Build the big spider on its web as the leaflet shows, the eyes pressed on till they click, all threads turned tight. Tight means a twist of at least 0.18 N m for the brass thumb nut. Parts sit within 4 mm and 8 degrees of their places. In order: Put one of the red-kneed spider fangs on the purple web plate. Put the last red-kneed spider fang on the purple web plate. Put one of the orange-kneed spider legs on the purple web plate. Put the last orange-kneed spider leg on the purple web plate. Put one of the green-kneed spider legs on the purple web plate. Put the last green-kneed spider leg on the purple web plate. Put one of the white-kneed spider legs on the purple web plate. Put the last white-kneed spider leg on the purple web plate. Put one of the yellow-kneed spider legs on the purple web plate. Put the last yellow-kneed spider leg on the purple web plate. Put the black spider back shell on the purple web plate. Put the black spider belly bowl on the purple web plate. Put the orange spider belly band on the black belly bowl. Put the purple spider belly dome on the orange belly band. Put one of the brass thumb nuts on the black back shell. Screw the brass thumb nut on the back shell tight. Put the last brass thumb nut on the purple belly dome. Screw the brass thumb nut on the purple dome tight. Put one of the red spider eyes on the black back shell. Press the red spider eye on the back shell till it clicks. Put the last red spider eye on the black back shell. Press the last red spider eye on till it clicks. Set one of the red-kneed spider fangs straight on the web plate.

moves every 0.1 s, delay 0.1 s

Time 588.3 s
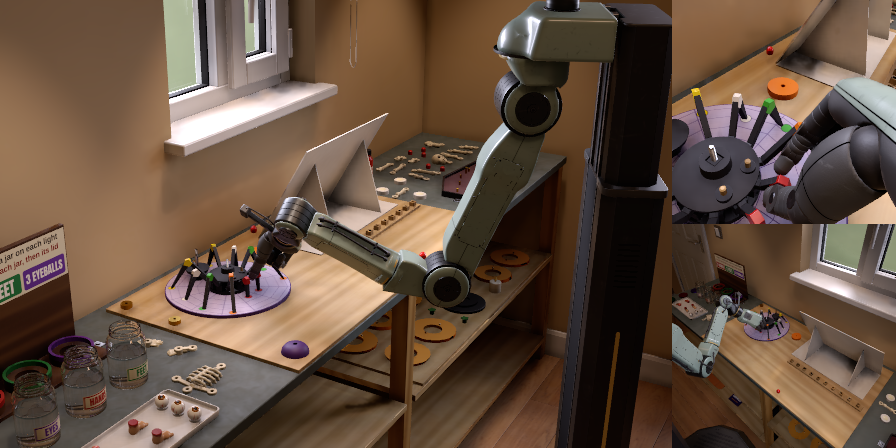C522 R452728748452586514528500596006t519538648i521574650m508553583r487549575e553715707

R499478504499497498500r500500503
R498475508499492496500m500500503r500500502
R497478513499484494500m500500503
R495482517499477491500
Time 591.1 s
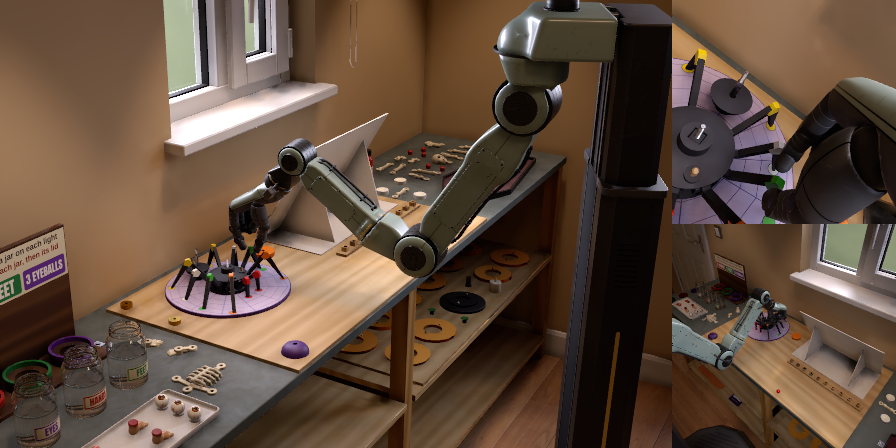C522 R447724771500600499414500551008t519537648i521576650m508552590r487549579e543708728

R500502500
R500501500i500496500
Rt500503500i500496500
Ri500496500
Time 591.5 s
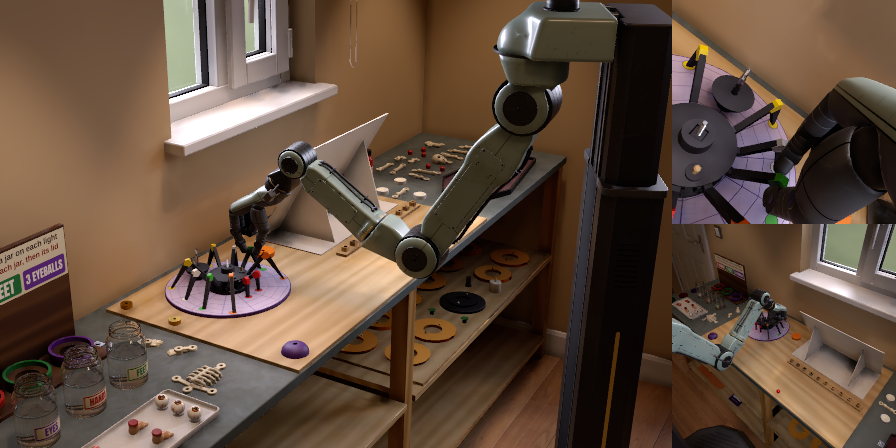C522 R447724770500600499414500551002t519541648i521571650m508552590r487549579e543708728

Ri500496500
Rt500503500i501496500
R500499500500501500500i501496500
R501499499500503500500t500500501i501495500
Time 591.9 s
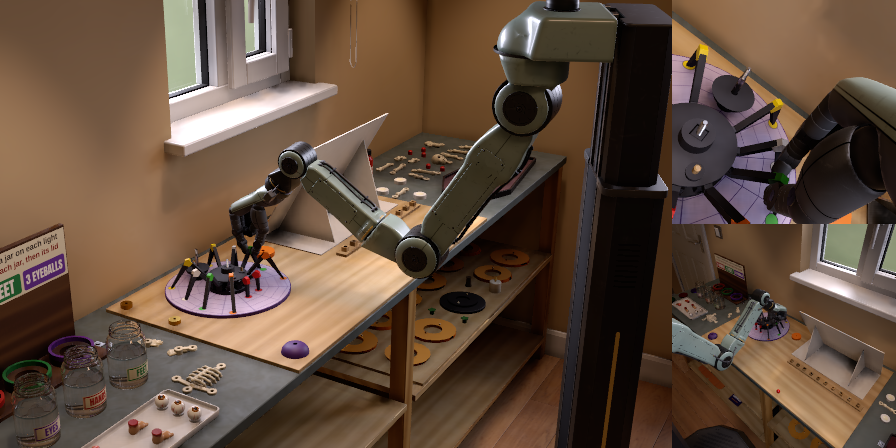C522 R447724771500600499415500553000t519542648i522567651m508552590r487549579e543708728

R503500498501506500500t500501500i500497499m500500499
R503500498501507500500t501506498i501494497m500500497r500500498
R503500498500507500500t501511496i501492496m500499496r500500496
Rt501510497m500500496
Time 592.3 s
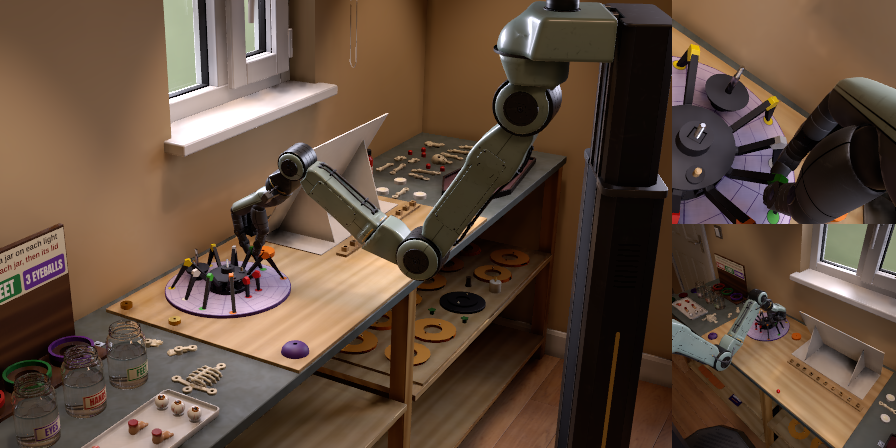C522 R448724770500600500421500561000t520543648i522566650m508552587r487549576e544709726

Ri502491497m500500496r500500497
R500500500m500500496r500500497
Rm500500496r500500497
R500500499500501500500i501491497m500500496r500501497
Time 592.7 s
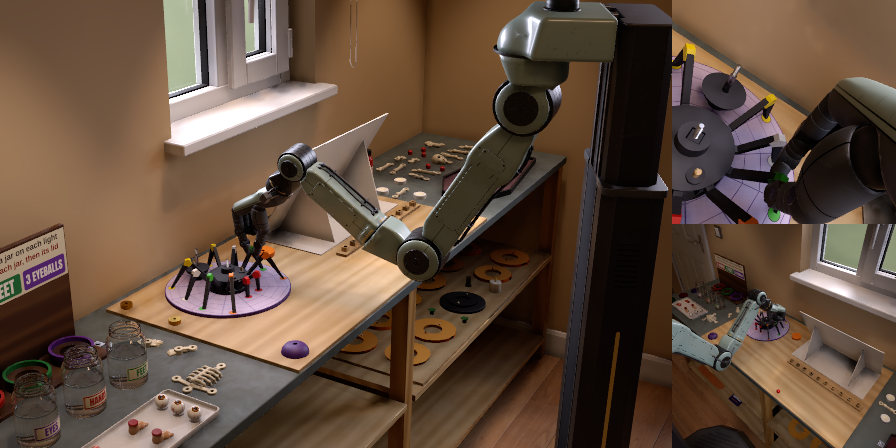C522 R448724770500600500421500561000t520544648i523566650m508552581r487549573e544709726

R501500499500502500500m500500496r500501497
R501500499500503500500t500506498i500493498m500500498r500500498
R501501499t500502499i500498499m500500501r500499501
R501501499500501499500t500499500i501500500m500500502
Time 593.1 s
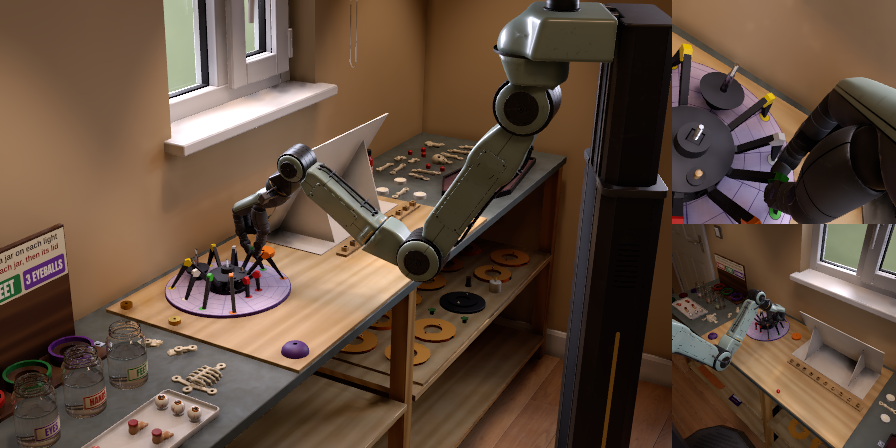C522 R448724769500600500423500563000t519543648i522566650m508552579r487549571e544709725

R500500500i501501500m500500502
R500499500500500500500t500499500r500500501
R500499500i500501500
R500498500t500497500i499503500
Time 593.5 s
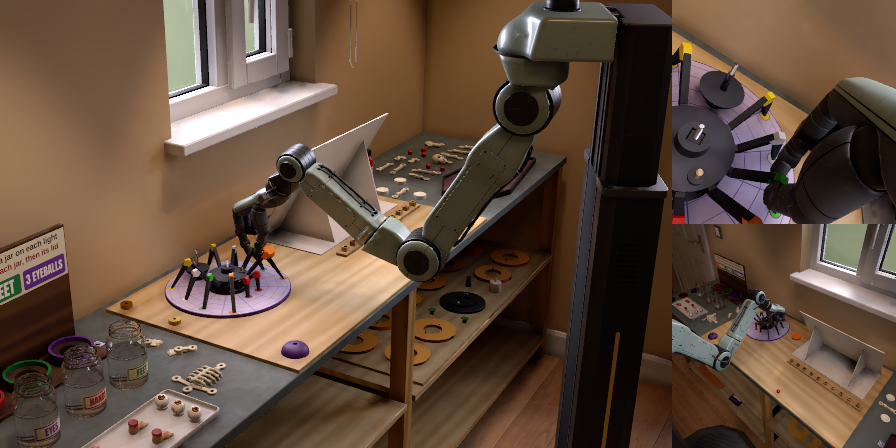C522 R448724769500600500423500564000t520541648i523568650m508552581r487549573e544709725

R500496500t500494500i499508500m500500503r500500502
R500495500t500495500i499507500r500500504
R500492500t500498500i499505500r500500505
R500489501t500499500i499502500m500500503r500500504
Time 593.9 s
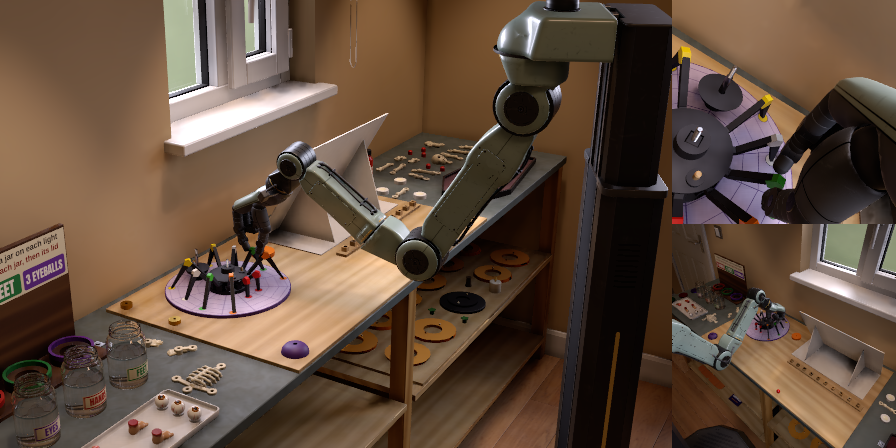C522 R448721769500600500423500564008t519537648i522575650m508552584r487548577e543709726

R500489504t500496500i499505500r500500503
R501492509500501500500t500493501i498508500m500500503
R502497516500502500500t500490501i498510500m500500503
R502501523500503500500t500489500i499511500
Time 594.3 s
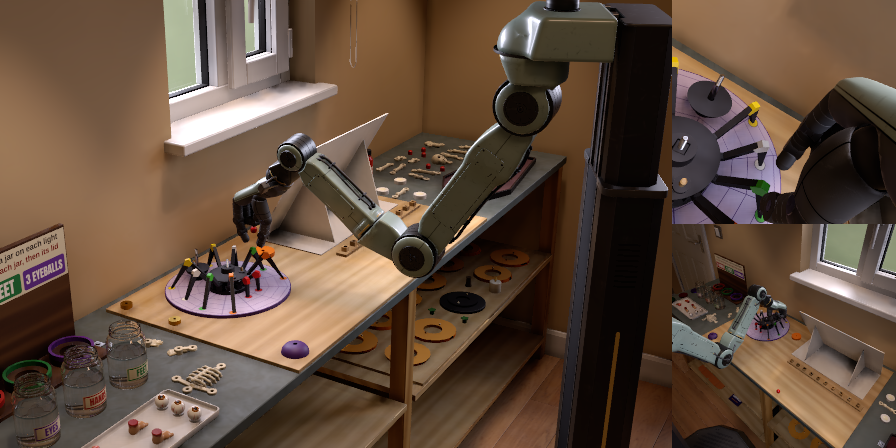C522 R449719775500600500424500565021t519528649i520584650m508552588r487548579e541707728

R503505529500504500500t500489500i500511500m499501502
R503509532500504500500t500489500i500511500
R503512533500504500500t500488500i500511500
R503513533500504500500t500490500i499509500
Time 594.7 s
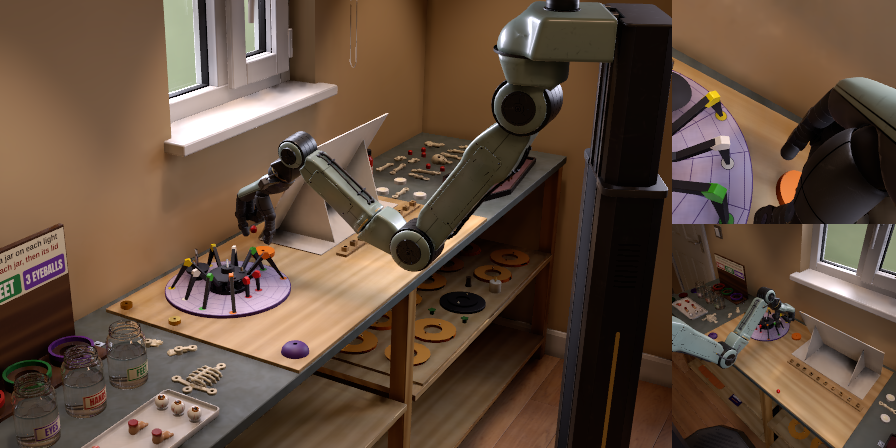C522 R450722787500600499428501569039t519516649i520597650m507553589r487548579e541706733

R503513530501504500500i500506500
R503513527501504501500
R503512521501503501500
R502511516500503500500
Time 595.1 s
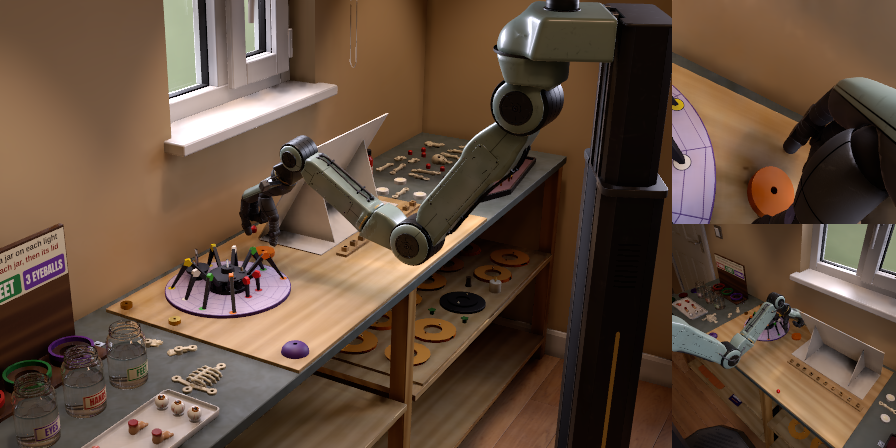C522 R452729800500600499432500573048t519510649i520603650m507553589r487548579e542705737

R501510512
R501509508501501500500
R501506504
hold
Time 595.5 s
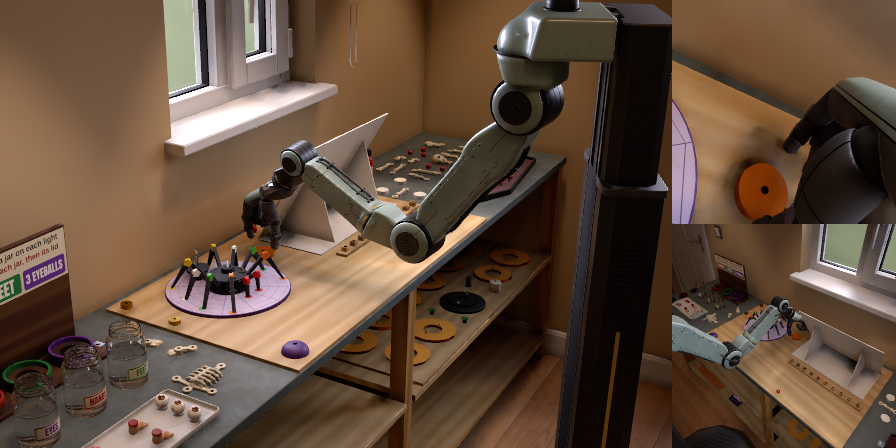C522 R452732803500600500433500574049t519510649i520603650m507553589r487548579e542704738

hold
hold
R500506500
R500512499
R500514499
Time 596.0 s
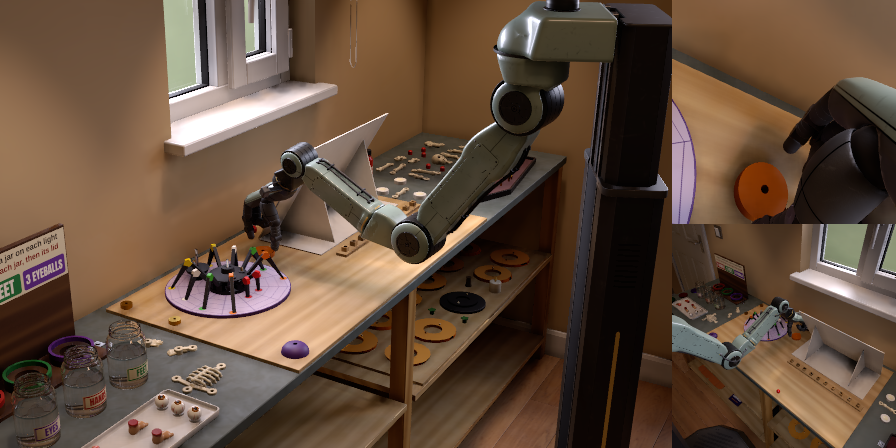C522 R452735803500600500433500574049t519510649i520603650m507553589r487548579e543705738

R500512500t500502500i500499500
R500509500t500506500i500495500
R500505500t500509500i500492500
Rt500511500i500490500
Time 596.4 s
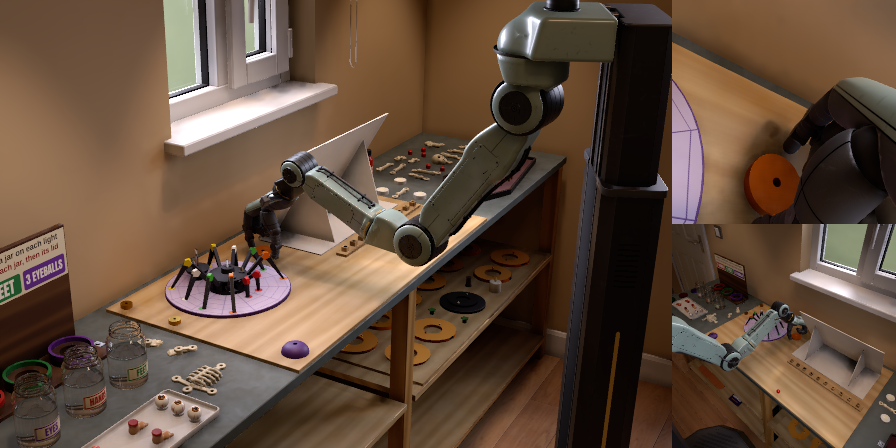C522 R452738803500600500433500574044t519514649i520600650m507553589r487548579e544706737

Rt500511500i500489500
Rt500500499i500498500
Rt501503499i501494499m500500498r500500499
Rt501507499i501490499m501500496r500500496
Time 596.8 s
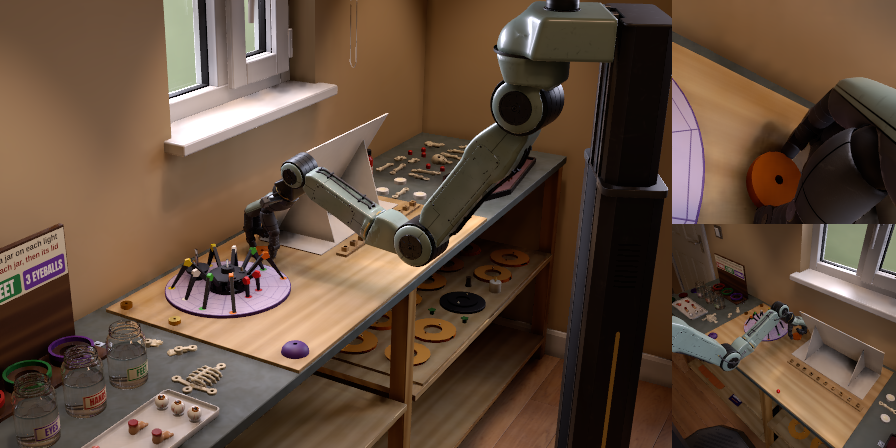C522 R452738803500600500433500574035t519520649i519595650m507553589r487548579e544706737

Rt500510499i501489499
R500499500t500512499i501488499m500500496r500500496
R500494500m500500496r500500497
R500487499t500512498i501488498m500500496r500500497
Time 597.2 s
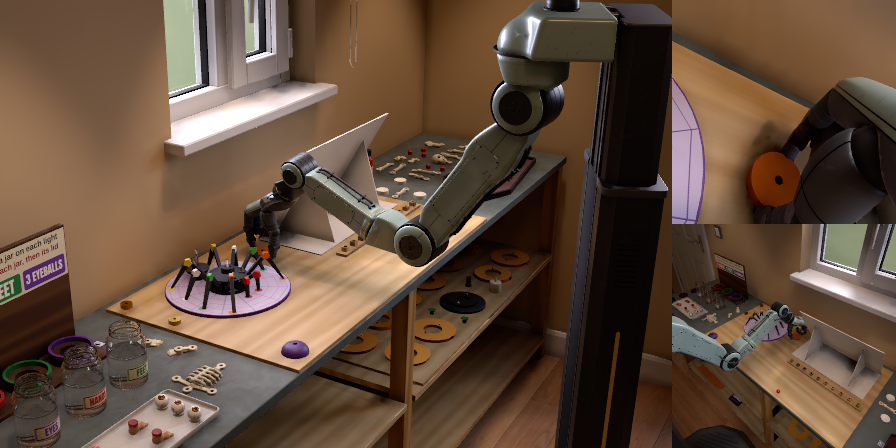C522 R452738803500600500433500574033t520521649i520592650m508553584r487549574e543706737

R497477497m500500496r500501497
R493469493500498500500m500500496r500501497
R484463483500492500500
R474462472499486500500m500500497r500501497
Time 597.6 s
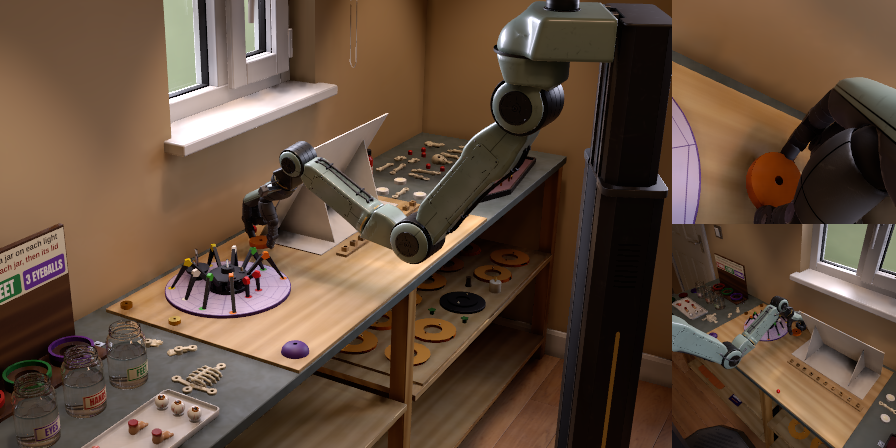C522 R450727800500600500431500573033t520521648i519592650m508553579r487549571e539703738

R466467463499480500500
R461476457500477499500m500501498r500501498
R459485454500476500500
R458490454499475500500m500501499r500501499
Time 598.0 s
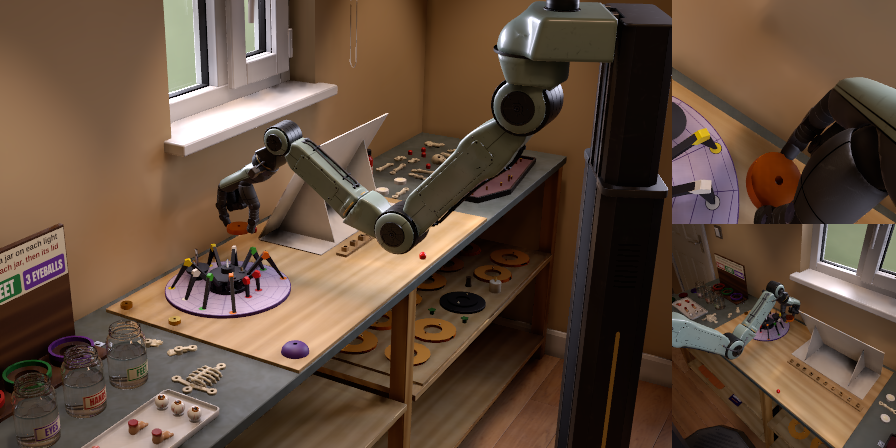C522 R434714783500600500412500548033t520521648i519592650m508554576r487551568e529696737

R462497458499476500500
R467501464499478501500
R477506474499484501500
R486507485500490501500
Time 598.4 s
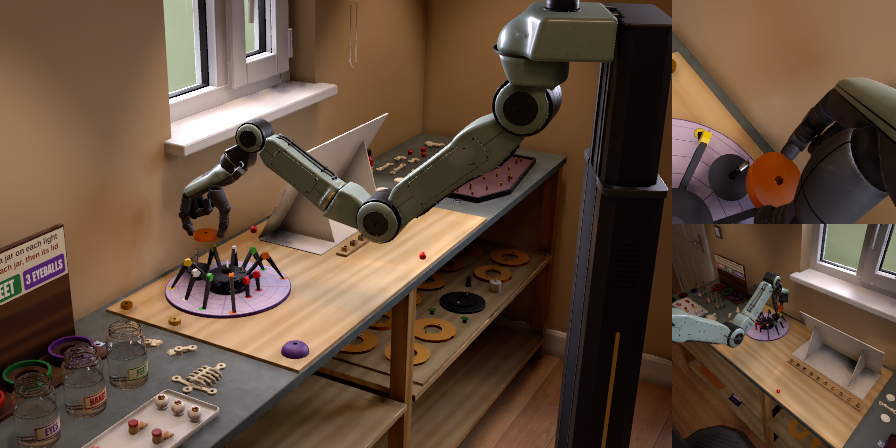C522 R417714765501600500401501513033t520521648i519592650m508554576r487551567e520689735

R494506494
R499502499499499501500
hold
hold
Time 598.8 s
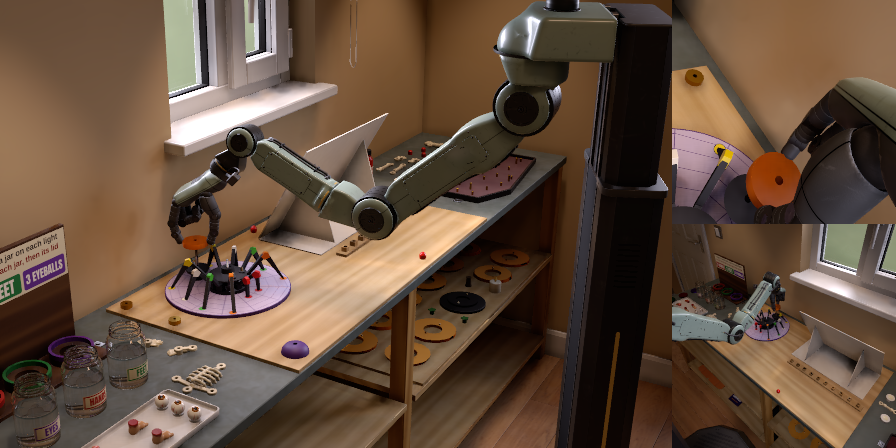C522 R416715764500600500400500509033t520521648i519592650m508554576r487551567e520689735

R500503500
R500506500
R500507499
R500506500
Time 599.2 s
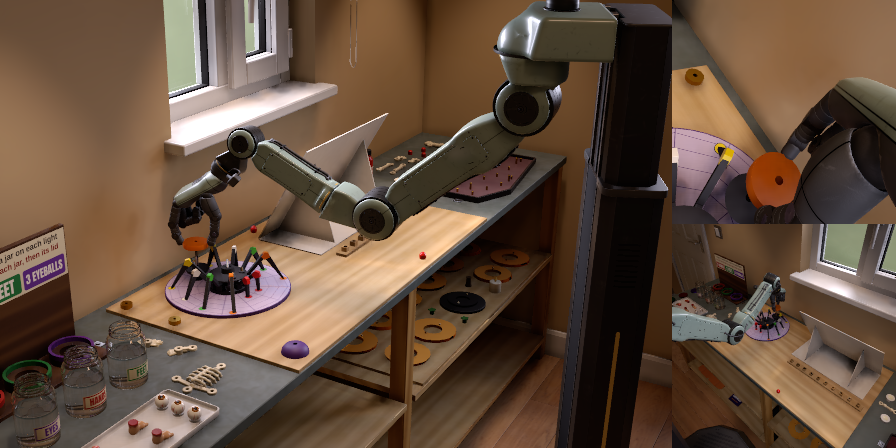C522 R416717764500600499400500509033t520521648i519592650m508554576r487551567e520690735

R500508500
R500509500
R500509500
R500507500
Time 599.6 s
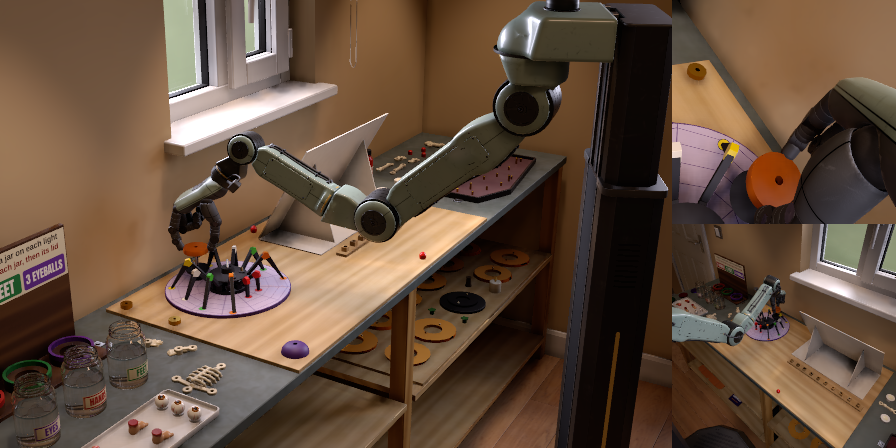C522 R416721764500600499400500509033t520521648i519592650m508554576r487551567e521691735

R500505500
R499502501
R499501500
R499500498
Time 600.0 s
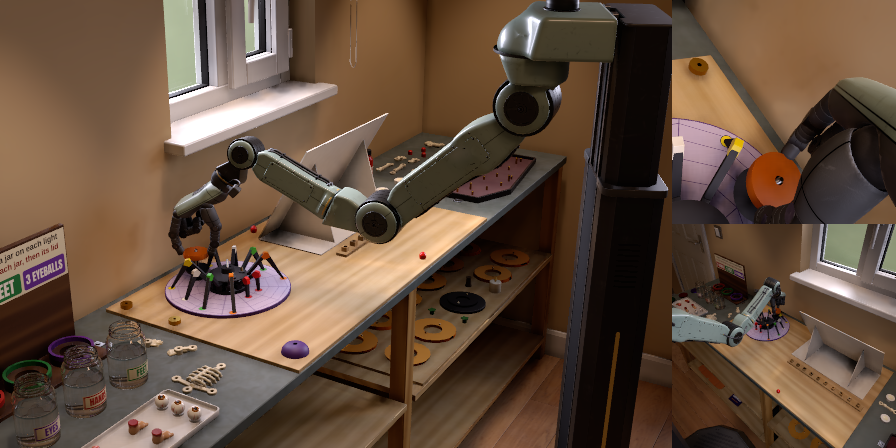C522 R415722764500600499400500509034t520521648i519592650m508554576r487551567e521691735

R500500498
R502500498
R503500500
R502500501
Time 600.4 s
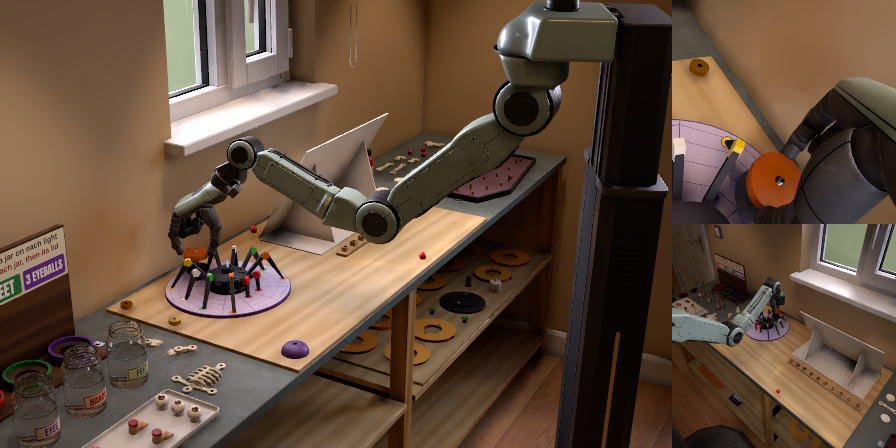C522 R416722763500600499400500509034t519521648i519592650m508554576r487551567e522691734

R501500502
R500501502
R498501502
R498500501
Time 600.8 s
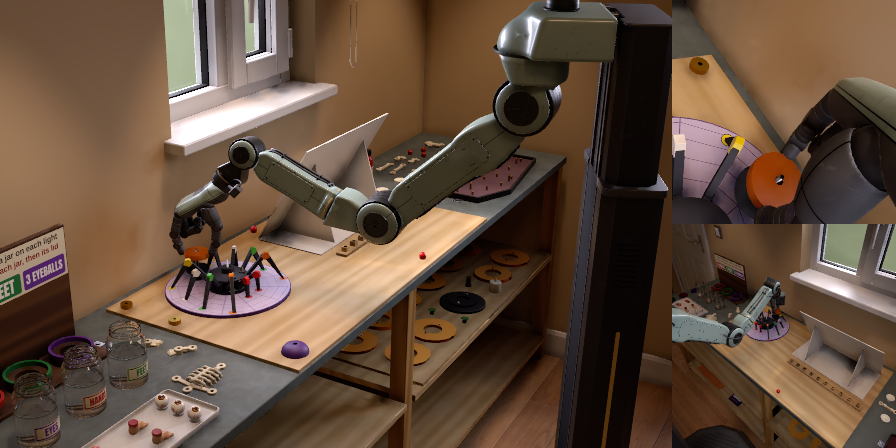C522 R416722764500600499400500509034t519521648i519592650m508554576r487551567e522691735

R499501499
hold
R500502499
hold
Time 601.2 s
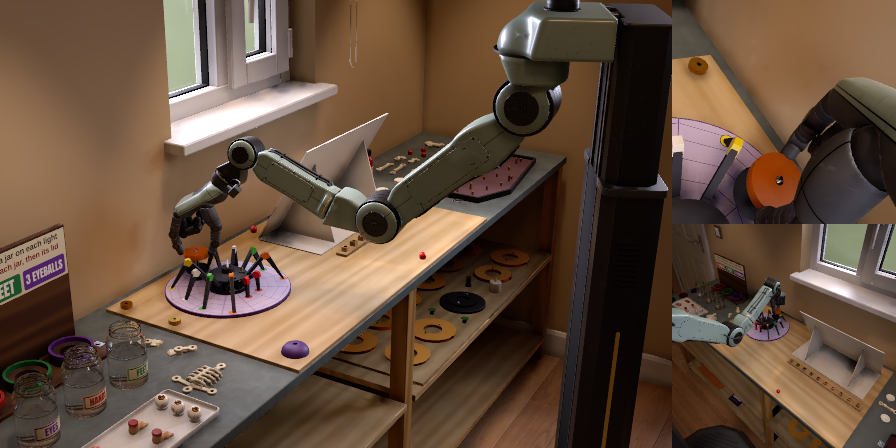C522 R416722764500600499400500510034t519520648i519592650m508554576r487551567e522691734

R500502499
hold
hold
R500501499501500500500
R500499499502500499500
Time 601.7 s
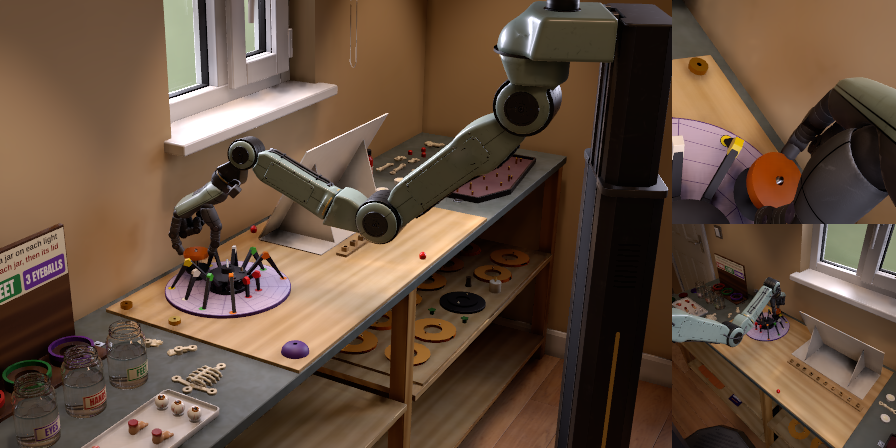C522 R416722764500600500400500510034t519520648i519592650m508554576r487551567e522691734

R499500499
R498501500
R499500500
R499499499
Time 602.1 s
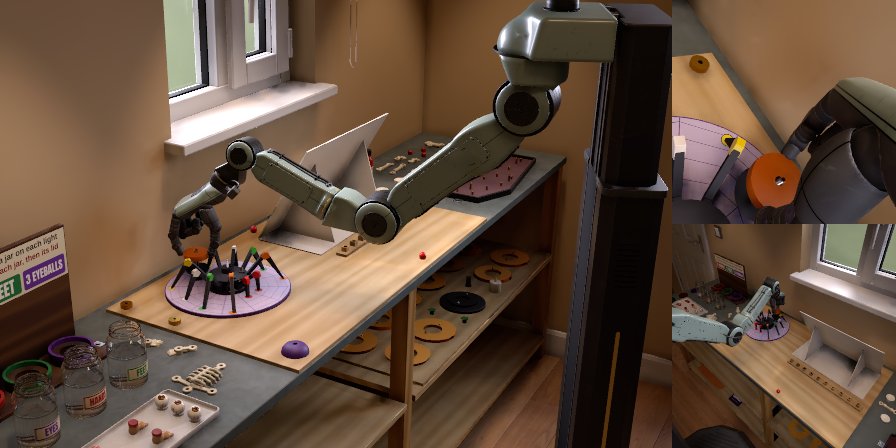C522 R415723763501600501400501509034t519520648i519592650m508554576r487551567e521691734

R500500498
R501500498
R502500499
R502500501
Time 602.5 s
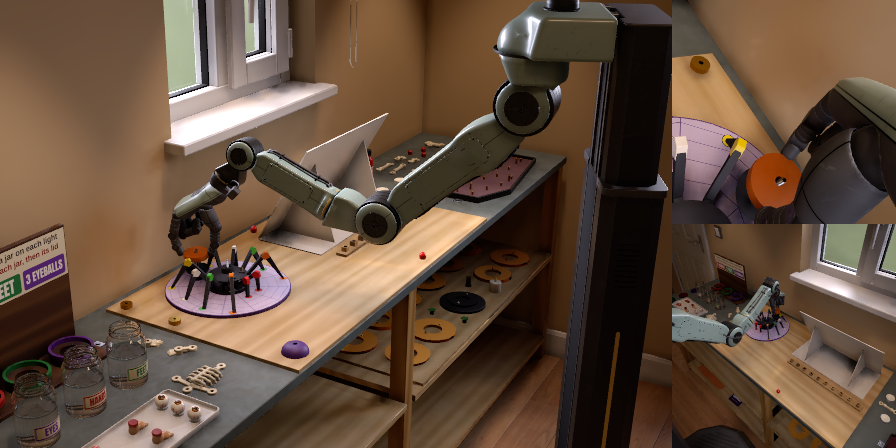C522 R416722763501600501400501510034t519520648i519592650m508554576r487551567e522691734

R501500502
R500500502
R499500502
R498500501
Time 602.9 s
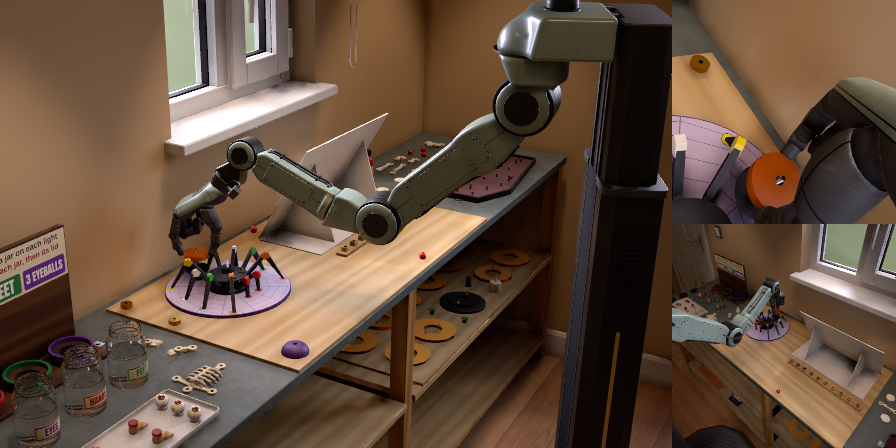C522 R416723764501600501400501509034t519520648i519592650m508554576r487551567e521691734

R499500500
R500500499
R500501499
hold
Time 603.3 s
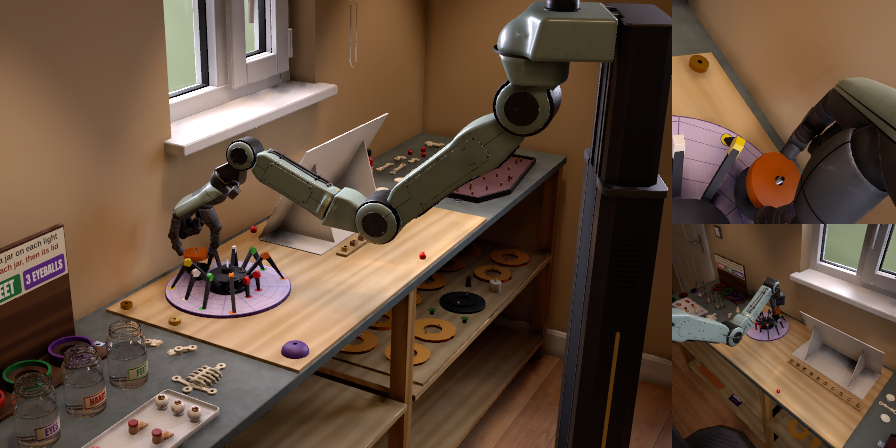C522 R416723764501600501400501510034t519520648i519592650m508554576r487551567e521691734

R500501499
hold
hold
hold
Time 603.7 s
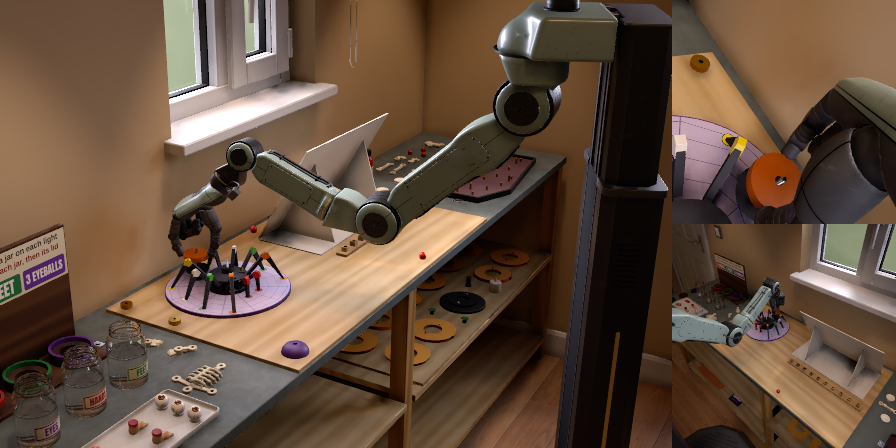C522 R416723763501600501400501510034t519520648i519592650m508554576r487551567e521691734

R500505500
R501511500
R500514500
R500513500t499512499
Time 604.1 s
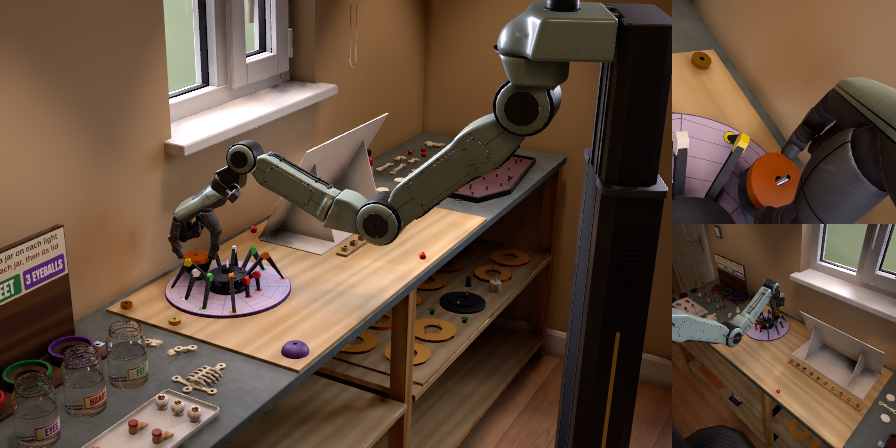C522 R416726763501600501400501509034t519520648i519592650m508554576r487551567e522692733

R500508500
R500504500t500509499i502491499
R500502500t501503500i501497500
Rt501500500i500501500
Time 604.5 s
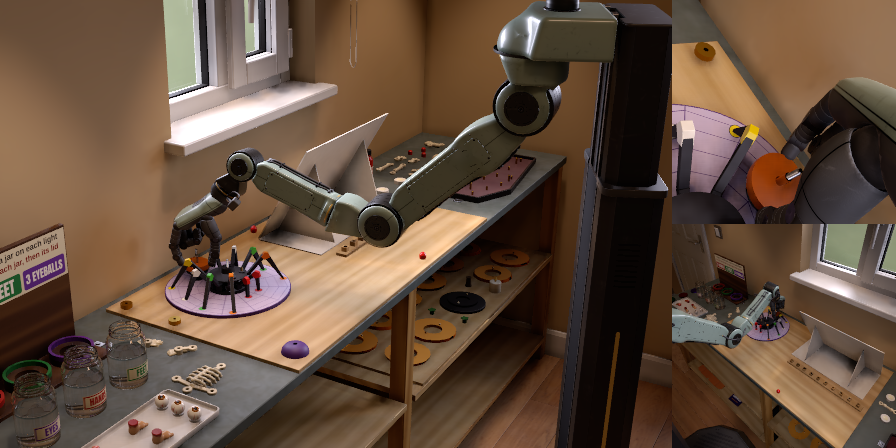C522 R416729763501600501400501509034t518520649i520592650m508554576r487551567e523693733

Rt500499500
Rt500499500i499501500
hold
R500499500t501497500i500503500
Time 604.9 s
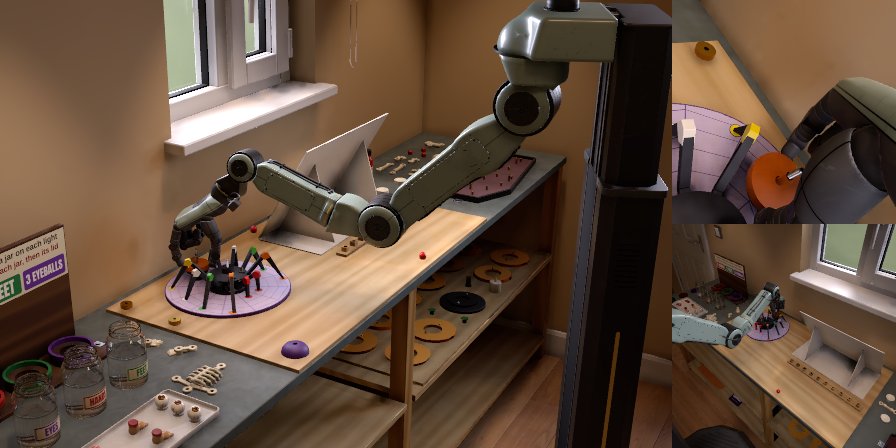C522 R416730763501600501400501510037t519518649i519594650m508554576r487551567e523693733

Rt500493500i500507500m500499504r500499503
R500498500t500494500m500499507r500497507
R500495500t500496500i500503500m500500507r500497508
R500492500m500500507r500498507
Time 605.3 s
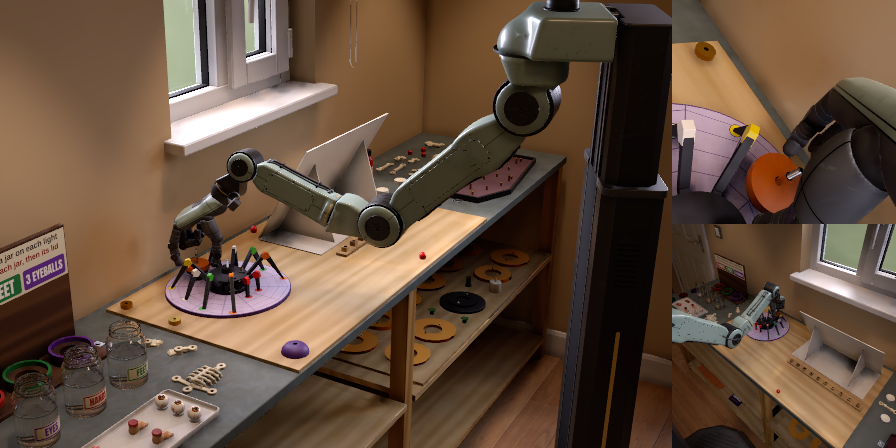C522 R416729763501600501400501510045t519512649i519600650m508553582r487549574e523692733

R500487500m500499506r500500505
R500483500m500499505
R500483500r500500502
R500486500m500500502
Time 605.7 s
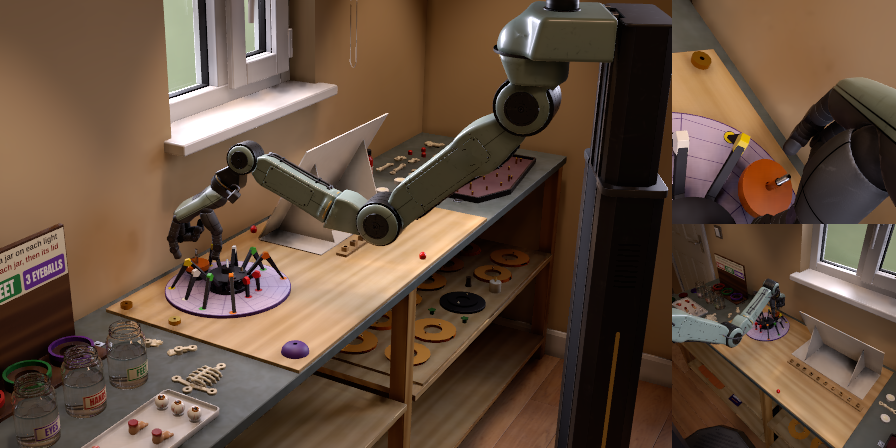C522 R416723763501600501400501510045t519512649i519600650m508552588r487548579e521691734

R500491500r500500501
hold
hold
hold
